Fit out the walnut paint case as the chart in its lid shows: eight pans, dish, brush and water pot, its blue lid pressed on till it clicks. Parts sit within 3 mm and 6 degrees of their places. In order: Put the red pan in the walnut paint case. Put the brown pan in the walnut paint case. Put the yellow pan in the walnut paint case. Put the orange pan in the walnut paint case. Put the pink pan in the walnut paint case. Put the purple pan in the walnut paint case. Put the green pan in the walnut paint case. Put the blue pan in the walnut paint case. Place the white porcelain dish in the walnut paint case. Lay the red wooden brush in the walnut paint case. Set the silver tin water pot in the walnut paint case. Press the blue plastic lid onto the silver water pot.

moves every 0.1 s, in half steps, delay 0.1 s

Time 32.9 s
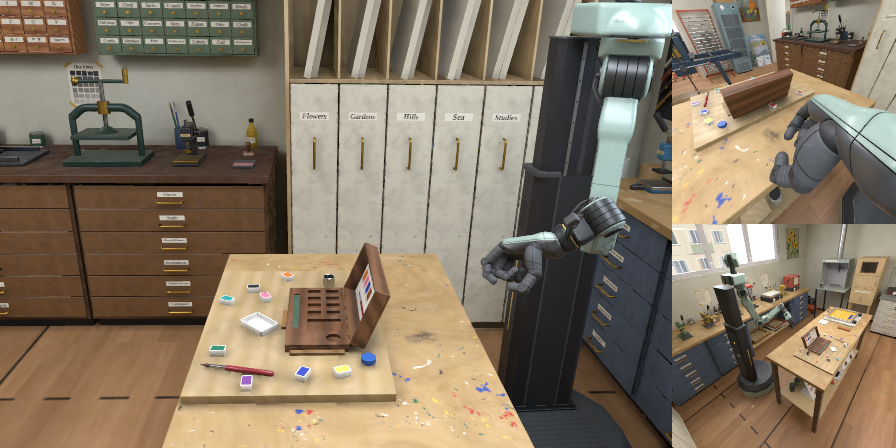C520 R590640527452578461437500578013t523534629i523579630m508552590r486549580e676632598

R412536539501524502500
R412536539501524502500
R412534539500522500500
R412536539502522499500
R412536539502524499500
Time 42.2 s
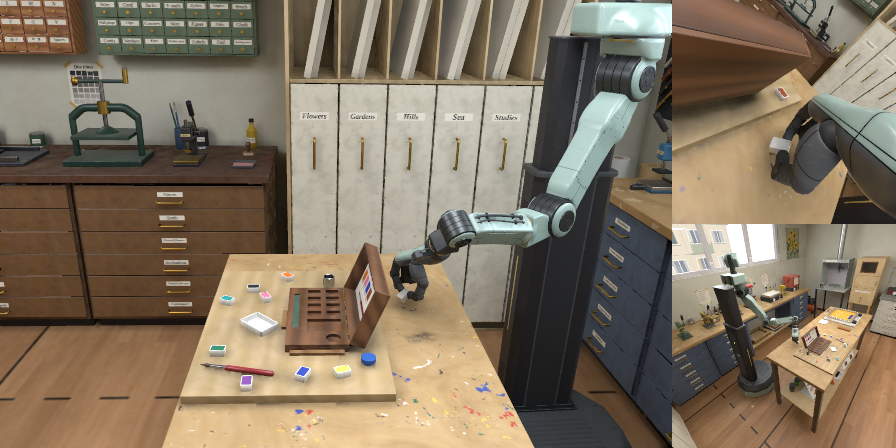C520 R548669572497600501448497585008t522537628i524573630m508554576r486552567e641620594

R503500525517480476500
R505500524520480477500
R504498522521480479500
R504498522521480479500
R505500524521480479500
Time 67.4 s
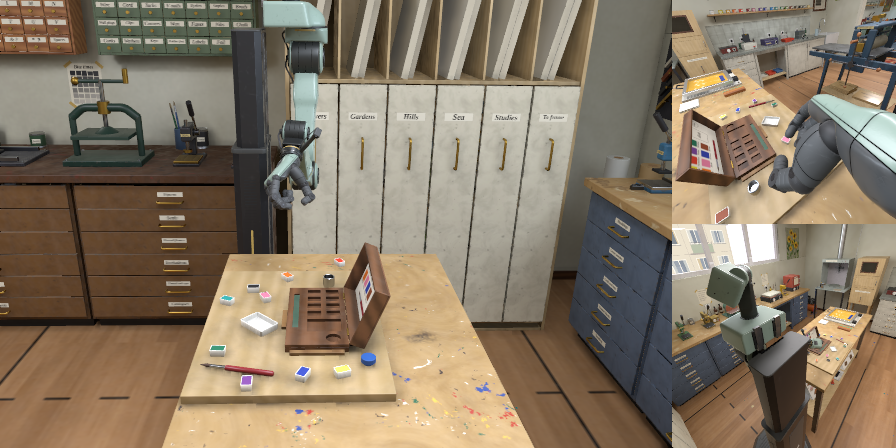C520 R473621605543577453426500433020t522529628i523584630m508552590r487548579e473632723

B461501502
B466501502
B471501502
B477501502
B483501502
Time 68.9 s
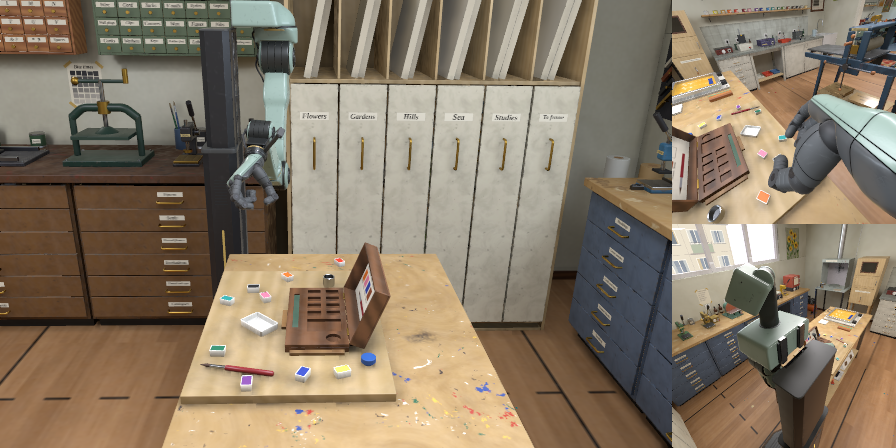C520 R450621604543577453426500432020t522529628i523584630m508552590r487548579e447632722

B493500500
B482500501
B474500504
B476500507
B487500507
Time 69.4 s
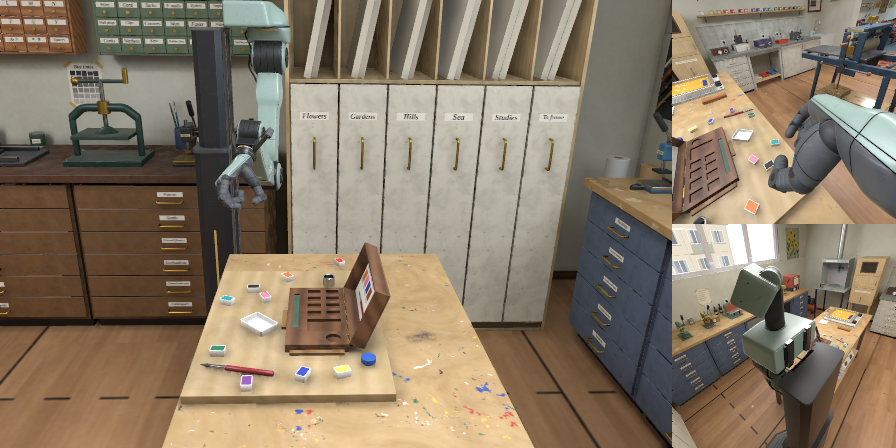C520 R440621603543577452425500433020t522529628i523584630m508552590r487548579e440632722

B496500507
B497500507
B493500509
B488499515
B484499521
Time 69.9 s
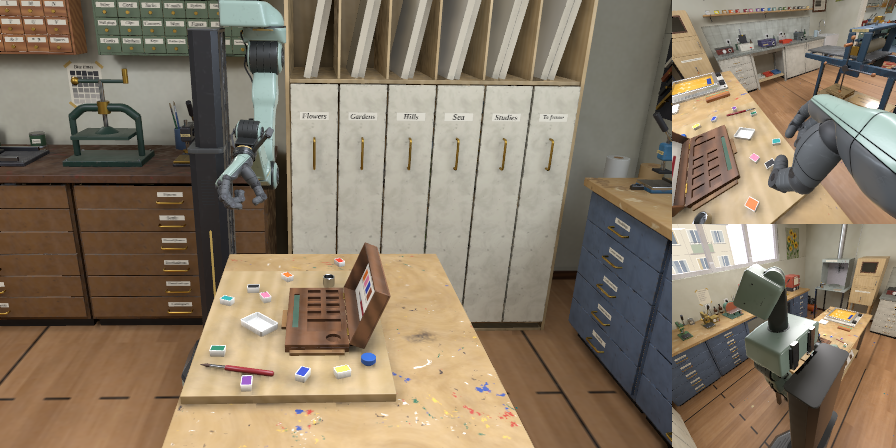C520 R442621604544577454428500431020t522529628i523584630m508552590r487548579e436632722

B481499526
R505500502 B479499531
B476499537
R500500500 B473498541
B470498546
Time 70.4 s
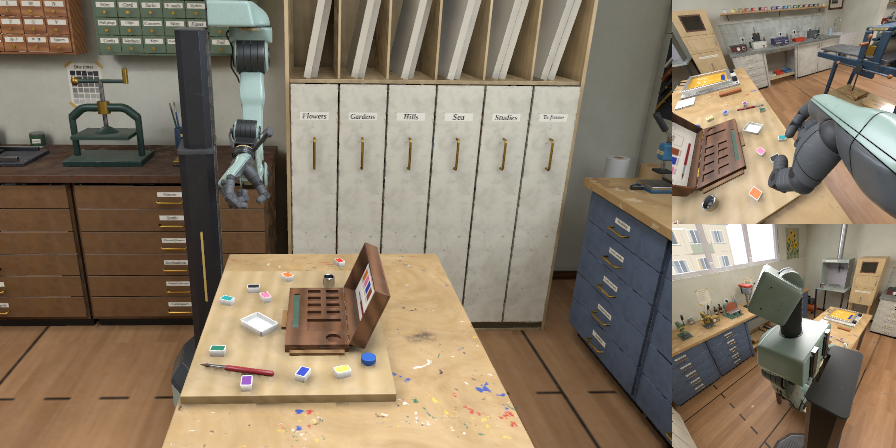C520 R446621606549577459436500423020t522529628i523584630m508552590r487548579e428632723

B467498547
R502500499 B464498550
B462497554
R500500500 B460497558
B457497558
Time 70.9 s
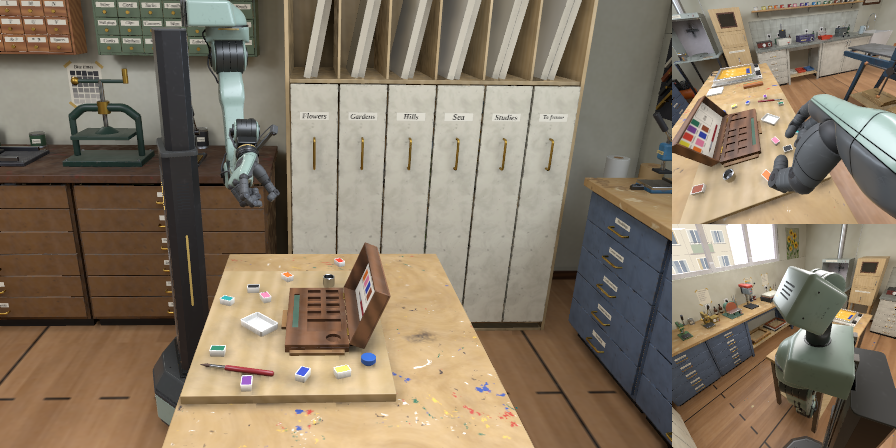C520 R455621612556577469452500412020t522529628i523584630m508552590r487548579e415632723

B455497560
B454497562
B453496564
B452496565
B451496565
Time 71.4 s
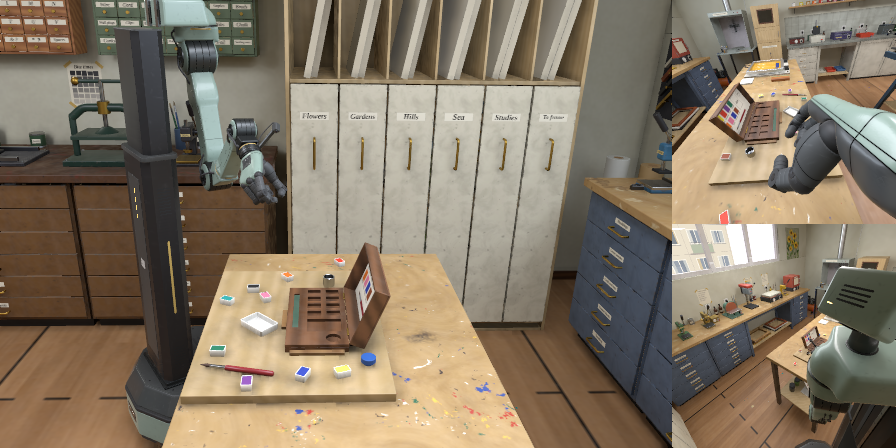C520 R463621621562577484475500403020t522529628i523584630m508552590r487548579e397632719

B451496566
B450496567
B450496567
B450496567
B451496566
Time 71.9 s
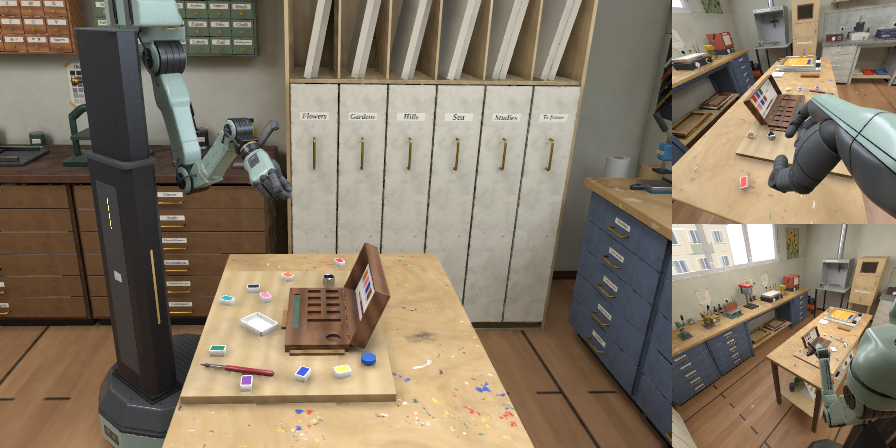C520 R469621632564577501502500400020t522529628i523584630m508552590r487548579e379632710

B451496566
B452496565
B453496563
B454496561
B455497559
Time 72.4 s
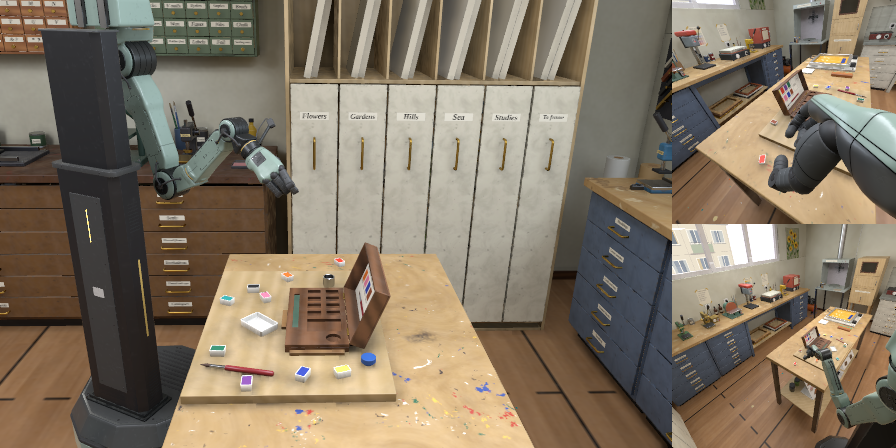C520 R471621645562577518527500404020t522529628i523584630m508552590r487548579e365632697

B457497556
B459497554
B461497551
B464498547
B467498542
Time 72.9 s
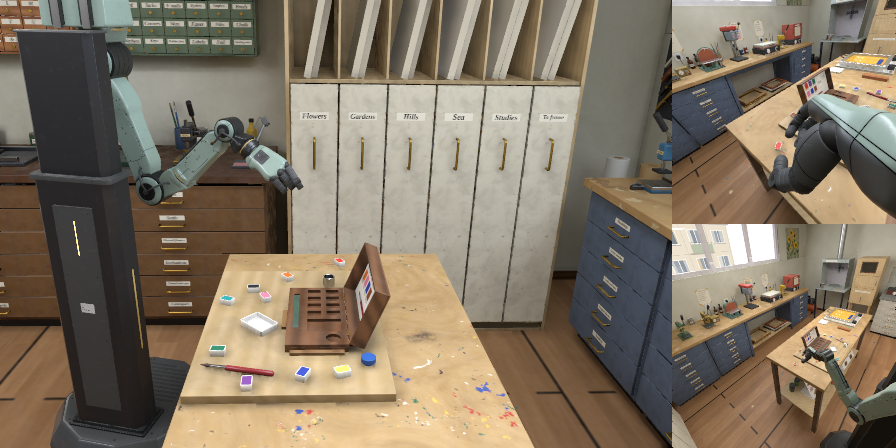C520 R471621656556577531549500413020t522529628i523584630m508552590r487548579e355632682

B469498539
R500500500 B471498535
B474499530
B477499526
B481499523
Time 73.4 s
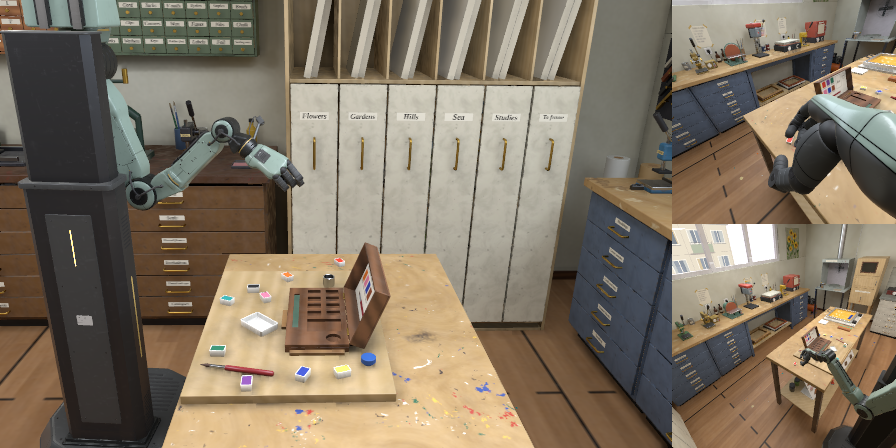C520 R469621663550577539562500421020t522529628i523584630m508552590r487548579e351632670

B484499519
R501500502 B487499515
B491499511
B494499508
R500500500
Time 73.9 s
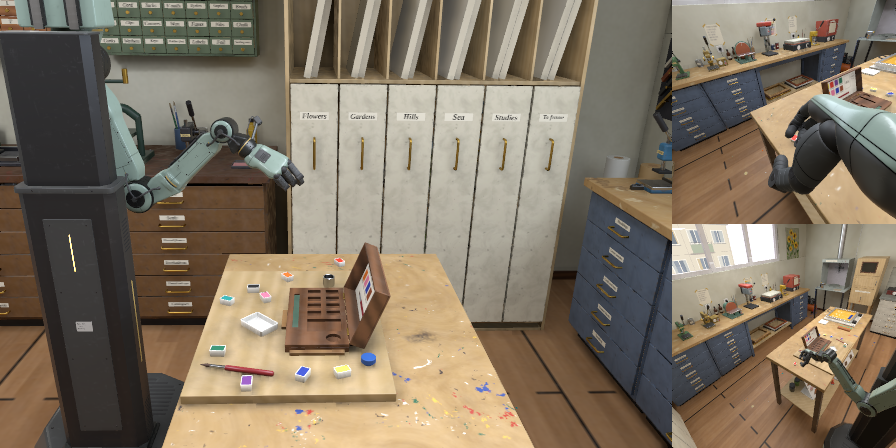C520 R468621665548577543567500425020t522529628i523584630m508552590r487548579e350632664

B497499502
B492499502
B483499501
B475500497
B468500491
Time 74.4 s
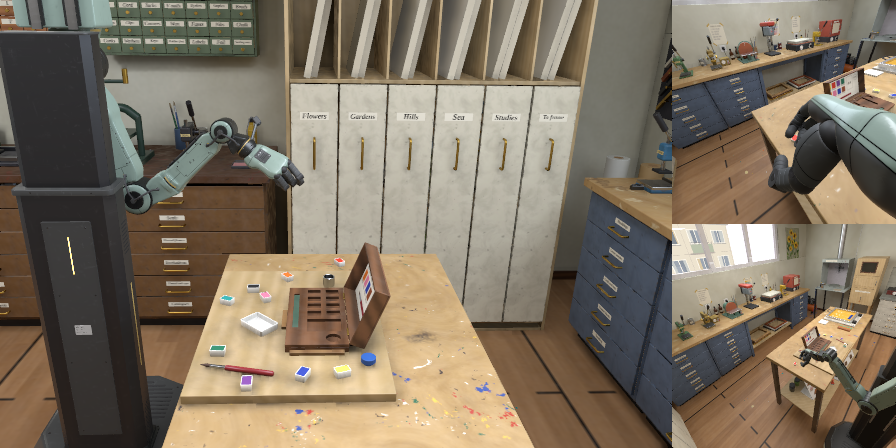C520 R468621664547577543568500427020t522529628i523584630m508552590r487548579e349632660

B462500491
B456501491
B451501490
B446501492
B442502493
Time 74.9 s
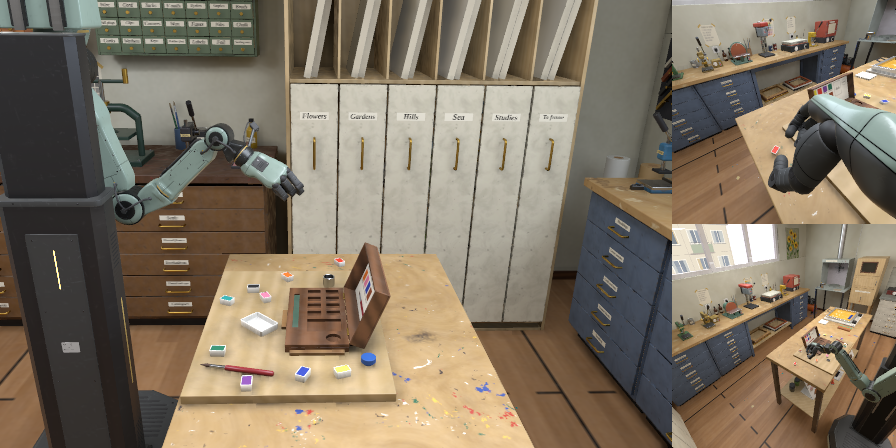C520 R470621638547577543568500426020t522529628i523584630m508552590r487548579e351632638

B440502494
B439502496
B439502497
B439502499
B441502500
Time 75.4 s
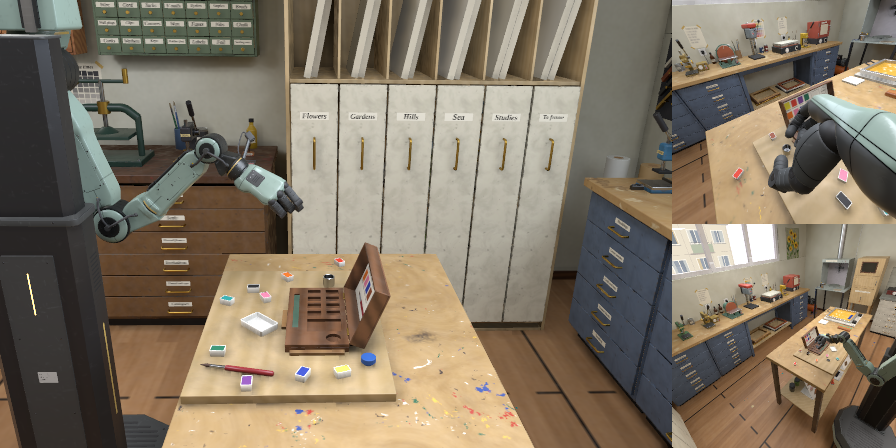C520 R471621602548577543567500425020t522529628i523584630m508552590r487548579e352632604

B444501501
B447501502
B452501502
B458501502
B464501502
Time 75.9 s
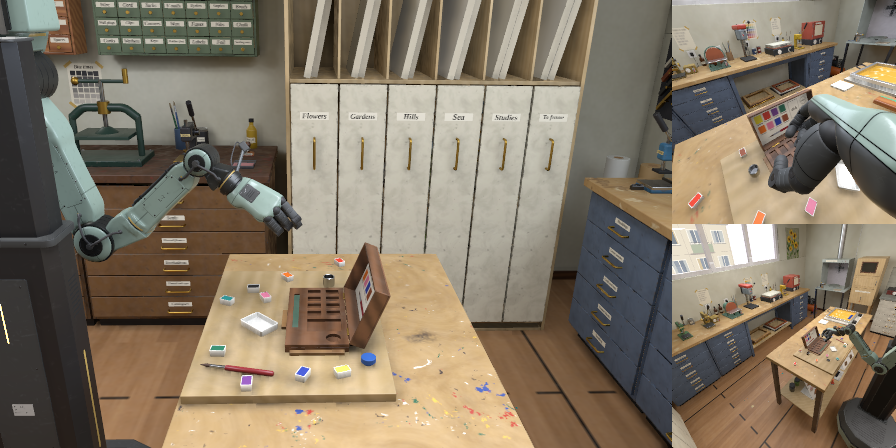C520 R472621572548577543567500425020t522529628i523584630m508552590r487548579e353632573

B471501502
B478501502
B486501502
B493501501
hold
